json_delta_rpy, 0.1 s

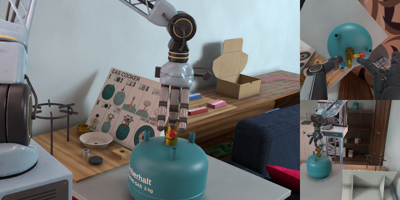R 625 86 1019, 0 0 -100, -69 -73 0, 41, tips 0 -33 176, 30 120 161, 0 31 178, -30 119 161. Camera -215 -838 1454, 60 74 -30, 79 -61 7

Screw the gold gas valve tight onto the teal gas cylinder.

{"arm": {"position": {"x": 0.3, "y": -0.7, "z": -0.5}, "rotation": {"roll": -0.1, "pitch": 0.1, "yaw": 10.0}}}
